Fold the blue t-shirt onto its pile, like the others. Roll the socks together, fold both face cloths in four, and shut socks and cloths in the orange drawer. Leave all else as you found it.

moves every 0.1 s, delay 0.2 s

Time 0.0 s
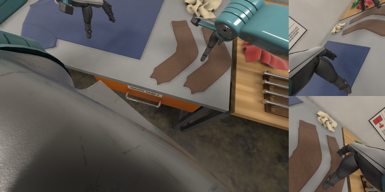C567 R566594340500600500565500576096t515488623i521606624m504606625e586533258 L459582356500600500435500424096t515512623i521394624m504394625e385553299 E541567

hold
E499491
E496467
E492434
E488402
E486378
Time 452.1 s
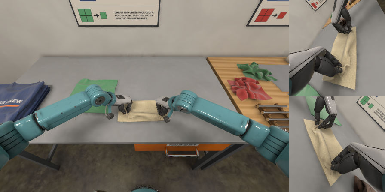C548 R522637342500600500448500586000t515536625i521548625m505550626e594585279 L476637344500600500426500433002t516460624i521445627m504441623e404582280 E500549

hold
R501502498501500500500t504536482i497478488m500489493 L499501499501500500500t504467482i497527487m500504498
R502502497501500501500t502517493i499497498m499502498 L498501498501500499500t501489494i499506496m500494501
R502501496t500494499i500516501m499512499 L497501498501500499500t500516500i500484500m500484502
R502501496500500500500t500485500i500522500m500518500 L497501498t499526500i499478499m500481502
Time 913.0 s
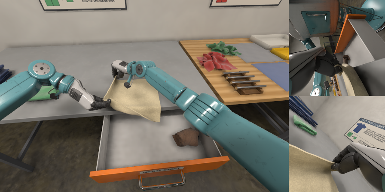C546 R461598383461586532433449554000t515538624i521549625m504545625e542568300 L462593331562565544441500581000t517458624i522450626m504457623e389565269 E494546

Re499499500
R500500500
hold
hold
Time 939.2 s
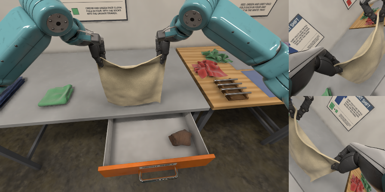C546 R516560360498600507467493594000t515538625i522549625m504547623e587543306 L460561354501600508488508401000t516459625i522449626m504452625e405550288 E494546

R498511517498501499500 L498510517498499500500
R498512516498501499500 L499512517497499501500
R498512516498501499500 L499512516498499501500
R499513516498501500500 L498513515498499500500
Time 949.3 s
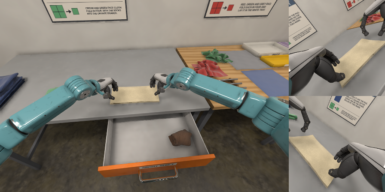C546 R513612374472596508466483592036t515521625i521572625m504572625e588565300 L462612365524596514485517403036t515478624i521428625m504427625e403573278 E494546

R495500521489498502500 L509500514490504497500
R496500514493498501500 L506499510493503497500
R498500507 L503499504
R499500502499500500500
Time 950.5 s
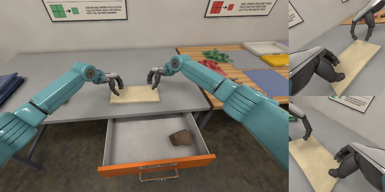C546 R510613382469594487462501593036t515521625i521572625m504572625e571570304 L467613370531595493479499402036t515478624i521428625m504427625e416575284 E494546

Re494527498 L500507500501500500500e507525499
R500500500 L500500500e506511499
hold
hold
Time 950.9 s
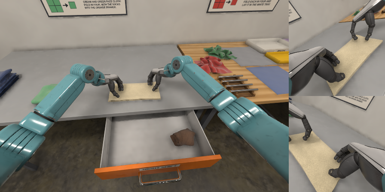C546 R511611379468594487463500593036t515521625i521572625m504572625e569574300 L467611367531595494479500402036t515478624i521428625m504427625e419579281 E494546

hold
R501502503499500500500 L504501501499500501500
R501501506498500499500 L509501501497501501500
R501500508496500499500 L513501502496501501500
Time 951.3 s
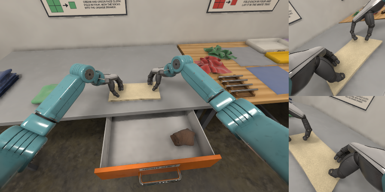C546 R511612379469594487462501593036t515521625i521572625m504572625e569574300 L467612367531595494479500402036t515478624i521428625m504427625e420579281 E494546

R501500508495500498500 L514501502495502501500
R501501506496500498500 L510502501496502502500
R500502503497500499500 L505502501497501501500
R500505501 L502505500498501501500
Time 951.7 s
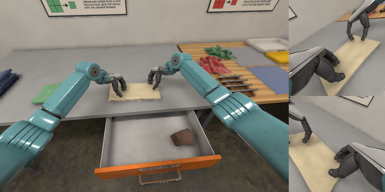C546 R511612382470594482463506593036t515521625i521572625m504572625e564569303 L472612367529595488478495403036t515478624i521428625m504427625e424577284 E494546

R500506501 L501506500
R500507501 L500506500500500500500
R501505500 L500504500
R502503498
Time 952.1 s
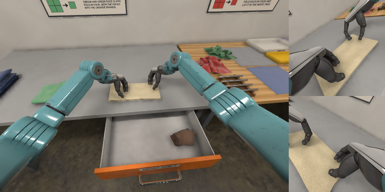C546 R511614383471593479462509592036t515521625i521572625m504572625e561567304 L473614368527595485476491403036t515478624i521428625m504427625e426576285 E494546

R503503495500501499500 L500502501m499500500
R504502492 L501502501
R505502489499501500500 L501502501500501500500
R506502487499502500500 L501501502
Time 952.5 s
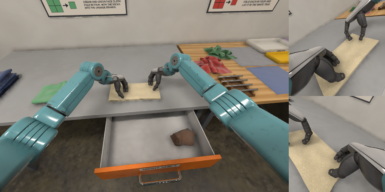C546 R512614382471594480463508593036t515521625i521572625m504572625e564570303 L473615368528595485476492403036t515478624i521428625m504428625e427576286 E494546

R506502485 L501501502499501500500m500499501
R506502483499502500500 L501501502
R505502482499502500500m500500501 L501501502500501500500m500498502
R504502480499502500500 L502501503m500497502
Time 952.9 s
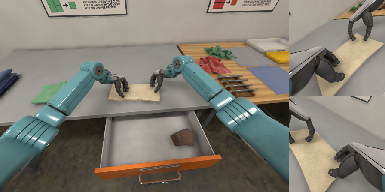C546 R514614376471594481465508593036t515521625i521572625m504573625e572575299 L473615369528595484475491404035t515478624i521428625m504430624e427575286 E494546

R503502478499502500500 L502502503500501500500
R502503477499502500500 L502502503500502500500m500496501
R500503478499502500500 L501502503
R498503478499502500500m500499500 L501501503499501500500m500495501
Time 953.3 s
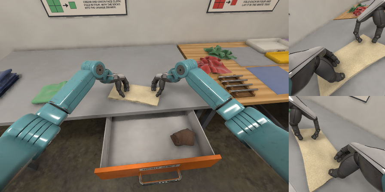C546 R516614368470594482468508595037t515521625i521572625m504573626e579581294 L474615370527595484473492404035t515478624i521428625m504430625e429574287 E494546

R497503478499503500500 L502501503499501500500
R495502478 L502502503500502500500m500495501
R494502479499502499500 L501502503
R492503479499502500500m500498499 L501501503500501500500
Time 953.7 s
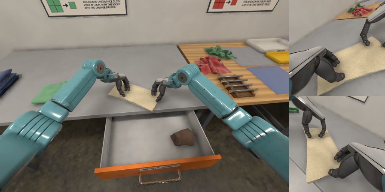C546 R515614359469594484472507596037t515521625i521572625m504573626e583585290 L475615371527595483471491405035t515478624i521428625m504428625e431572288 E494546

R491503480499502500500 L501501503500501500500m500496502
R490502481499502500500 L502501503500502500500
R488502482499502500500 L502502503
R487502483499502500500 L502502503m499496501
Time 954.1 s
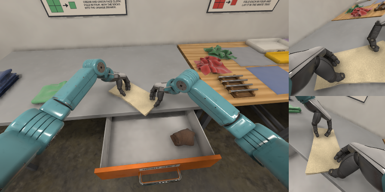C546 R511615351469594484475508596036t515521625i521572625m504572625e584588286 L475615372527595483470492405036t515478624i521428625m505427625e432571289 E494546

R488501485499502500500m500500501 L501502502499501500500
R489501488499502500500 L501502502
R490502491 L500502502500501500500
R494502494
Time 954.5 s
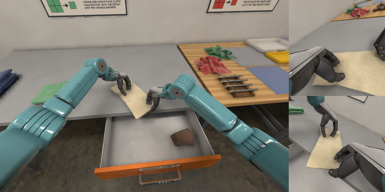C546 R506614345468594485478508597036t515521625i521572625m504572625e582590285 L476615373527595482468491406036t515478624i521428625m504428625e434569290 E494546

hold
L500502500
hold
R499502500500501500500m499500500
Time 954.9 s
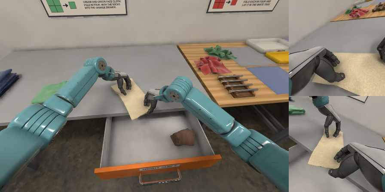C546 R504614343468594485478508597036t515521625i521572625m504572625e581591285 L476614373527595482467492406036t515478624i521428625m504427625e434569290 E494546

R497502498501501500500 L500502501
R495503495503500500500
R492503493505501501500 L500502502
R490503492505501501500 L500502503499499500500
R487504492506501502500m501501501 L500502503
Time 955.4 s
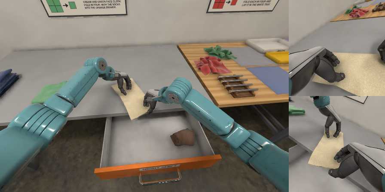C546 R503615342468594489479504598036t515521625i521572625m503572625e581593283 L476615373526595482467492406036t515478624i521428625m504427625e435568291 E494546

R485504492506501502500 L500502503500499500500m500497501
R484504491506502501500 L500502504
R484503493505502501500 L500502504500499500500
R483503493504501501500 L500502503
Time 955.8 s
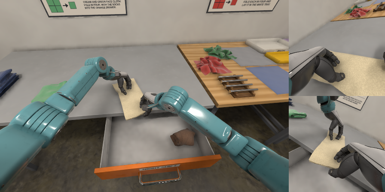C546 R498615339465594498482495598036t515521625i521572625m504573625e578596280 L476615374527595483468492406036t515478624i521428625m504428625e436567292 E494546

R483503495503501501500 L500502503500499501500
R483503496502502501500 L500502503
R485503497 L500502503499499500500
R487502497500501500500 L500501503m500496501
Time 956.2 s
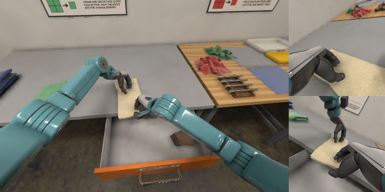C546 R491616337464593505484488598037t515521625i521572625m504573625e573599278 L477615376526595483469492405036t515478624i521428625m504428625e437565292 E494546

R490502498m500499500 L500501502500499500500
R494503499 L500502501
Lm499496501
R499502500
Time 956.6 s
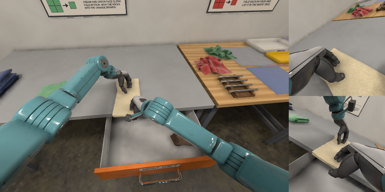C546 R486616336464593507486487598037t515521625i521572625m504573625e570599278 L477615377527595483470491405036t515478624i521428625m504427625e438564293 E494546

hold
Rm499499500
Re502497503
Re509489512 Lm500497501
Re515481521
